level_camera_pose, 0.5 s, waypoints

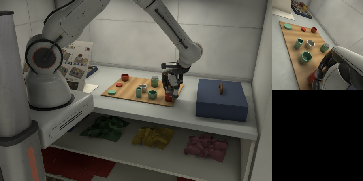R 167 540 1189, 0 100 3, -29 -3 96, 19, tips 24 38 154, 24 94 156, 9 62 101, -14 57 91, -30 56 82. Base. Camera 580, 0 40 92, 100 0 0
R542635547500600503471497596019t500500500i500500500m500500500r500500500l500500500 B500500500

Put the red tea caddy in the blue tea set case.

R538625551499600503471497596003t501505499i501495499m500500492r500501492l500502493
